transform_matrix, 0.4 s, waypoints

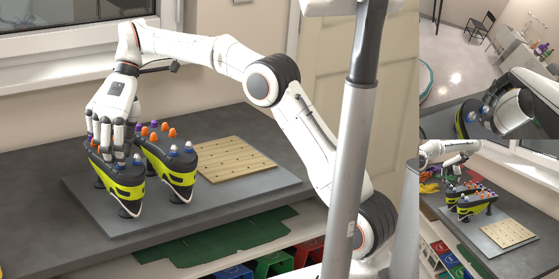R 561 350 192, -1 0 -100, -71 71 1, 26, tips 22 43 176, 33 90 178, 9 90 178, -14 57 94, -30 55 85. Base. Camera -889 861 981, 80 -41 -44, -44 -89 4
matrix: -0.709 -0.705 -0.008 0.561 -0.705 0.709 0.002 0.350 0.005 0.007 -1.000 0.192; gripper: 0.026; thumb: 0.022 0.043 0.176; index: 0.033 0.090 0.178; middle: 0.009 0.090 0.178; ring: -0.014 0.057 0.094; little: -0.030 0.055 0.085
base: 0.000 0.000 0.000

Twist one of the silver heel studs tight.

matrix: -0.709 -0.705 -0.008 0.561 -0.705 0.709 0.003 0.349 0.004 0.008 -1.000 0.184; gripper: 0.025; middle: 0.009 0.089 0.177
base: -0.001 -0.001 0.000
